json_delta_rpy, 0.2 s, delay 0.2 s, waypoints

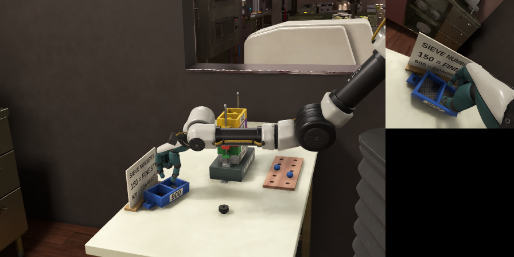R 588 -467 833, 8 -3 -100, 80 -59 9, 14, tips 15 26 124, 15 67 125, 6 43 74, -10 40 66, -21 39 60. Base. Camera 495 756 1375, 1 -95 -31, -100 1 -5

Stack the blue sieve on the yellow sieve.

{"arm": {"position": {"x": -0.3, "y": -1.8, "z": -1.0}, "rotation": {"roll": 0.0, "pitch": 0.3, "yaw": 0.9}, "grip": 0.17, "thumb": {"thumb_x": 0.1, "thumb_y": -2.6, "thumb_z": 0.5}, "index": {"index_x": 0.0, "index_y": 4.0, "index_z": 0.5}, "middle": {"middle_x": -0.5, "middle_y": 0.1, "middle_z": 2.6}, "ring": {"ring_x": 0.0, "ring_y": 0.0, "ring_z": 0.1}, "little": {"little_x": 0.2, "little_y": 0.0, "little_z": 0.0}}, "base": {"forward": -0.4, "left": -0.7, "turn_left": 0.0}}
